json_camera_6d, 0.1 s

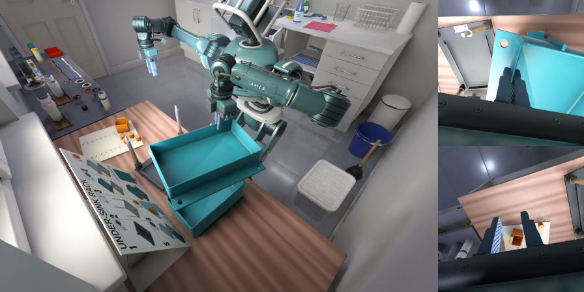R -327 -367 1012, 0 70 71, 64 55 -54, 32. L 0 -72 716, -6 70 71, 50 64 -58, 3. Base. Camera 742, 0 -70 -71
{"right": {"position": [-0.327, -0.367, 1.012], "rotation": [0.768, -0.456, 0.450, 0.641, 0.546, -0.540], "gripper": 0.032}, "left": {"position": [0.000, -0.072, 0.716], "rotation": [0.865, -0.321, 0.385, 0.498, 0.640, -0.585], "gripper": 0.003}, "base": [0.000, 0.000, 0.000]}

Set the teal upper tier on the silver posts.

{"right": {"position": [-0.327, -0.367, 1.012], "rotation": [0.768, -0.456, 0.450, 0.641, 0.545, -0.541], "gripper": 0.032}, "left": {"position": [-0.030, -0.104, 0.741], "rotation": [0.813, -0.379, 0.442, 0.579, 0.603, -0.549], "gripper": 0.000}, "base": [0.000, 0.000, 0.000]}
